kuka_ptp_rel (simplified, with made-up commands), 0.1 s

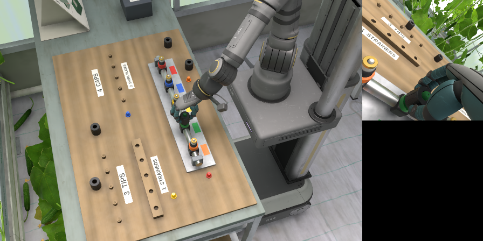R joints 124 13 147 141 -60 30 80, 393 78 94, 0 -1 -100, 98 -18 0, 22, tips 12 22 104, 21 56 106, 5 57 106. Torso joints 512. Base. Camera 625 767 1135, -17 -54 -82, -95 30 0

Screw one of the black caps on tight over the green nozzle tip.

PTP_REL {A1 -2.45, A2 -5.13, A3 -1.25, A4 -4.56, A5 6.15, A6 6.48, A7 7.18}
GRIP(7.8)
